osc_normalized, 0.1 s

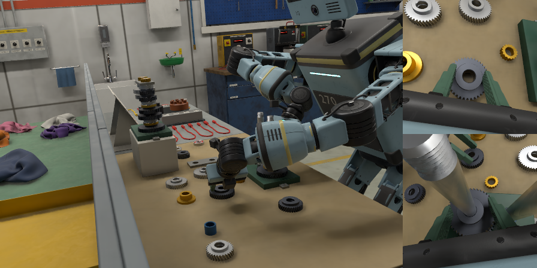R 436 93 98, 68 20 -71, 29 -96 0, 63. L 630 125 30, -7 -70 -71, -100 10 0, 48. Base. Camera 969 1089 475, -28 -92 -26, -95 31 -8

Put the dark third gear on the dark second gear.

[-0.031, -0.010, 0.019, 0.000, 0.000, 0.000, -0.15, 0.000, 0.000, 0.000, 0.000, 0.000, 0.000, 0.36, 0.000, 0.000, 0.000]
